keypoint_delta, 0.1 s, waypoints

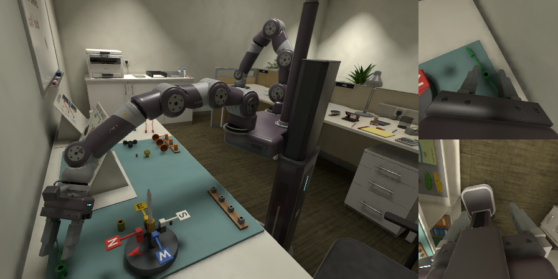R 188 344 1249, 0 100 0, 65 0 76, 94. L -321 448 345, -6 80 -60, -99 1 11, 42. Base. Camera 528, 2 39 92, 100 -6 0

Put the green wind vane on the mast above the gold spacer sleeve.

R500500500500501500500501500 L500506500 B500500500
